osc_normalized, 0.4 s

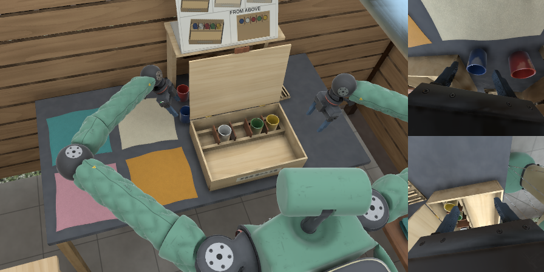R 510 -380 203, 0 26 -97, -100 0 1, 80. L 827 111 98, -21 -45 -87, 90 -43 0, 78. Base. Camera -169 453 1450, 50 -25 -83, -35 -93 7

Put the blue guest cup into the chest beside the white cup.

[0.000, 0.000, 0.000, 0.000, 0.000, 0.000, -0.45, -0.021, -0.063, -0.083, 0.000, 0.000, 0.000, -0.42, 0.000, 0.000, 0.000]
